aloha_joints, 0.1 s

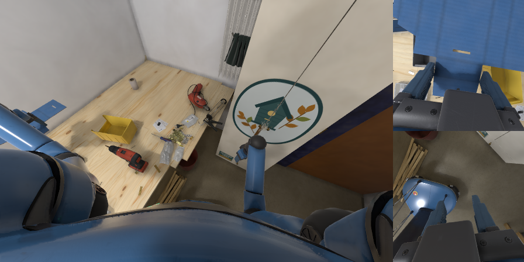R joints 5 -1 110 4 -106 -30, 435 -233 919, 6 6 -100, 44 -90 -3, 51. L joints 65 49 77 0 -103 1, 363 813 1173, 16 35 -92, 91 -41 1, 88. Torso joints 771. Base. Camera 101 7 1684, 55 6 -83, 10 -99 0
[1.127, 0.851, 1.344, -0.004, -1.804, 0.025, 0.94, 0.089, -0.015, 1.924, 0.066, -1.856, -0.526, 0.54, 0.771, 0.000, 0.000, 0.000]

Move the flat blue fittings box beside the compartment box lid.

[1.164, 0.741, 1.471, -0.007, -1.825, 0.011, 0.84, 0.171, -0.045, 1.966, 0.092, -1.870, -0.739, 0.11, 0.771, 0.000, 0.000, 0.000]
